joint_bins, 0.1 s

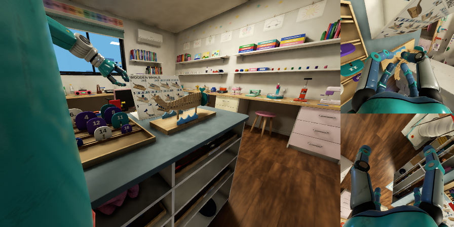R joints 123 68 -89 110 -54 91 156, 371 -196 1179, 0 0 -100, 0 100 0, 126, tips 0 -73 123, 72 0 123, 0 72 123, -72 0 123. L joints 74 133 -100 95 -27 33 -10, 330 706 1068, 74 0 -67, 47 71 53, 25, tips 0 20 124, 19 0 123, 0 -19 123, -19 0 123. Torso joints 449. Base. Head 52 17. Camera 134 73 1087, 59 75 -30, 78 -62 0

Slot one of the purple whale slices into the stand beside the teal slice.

128 128 128 128 128 128 128 255 128 128 128 128 128 128 128 128 128 128 128 128 128 128 128 128 128 128 128 51 128 128 128 128 128 128 128 128 128 128 128 128 128 104 128 128 128 128
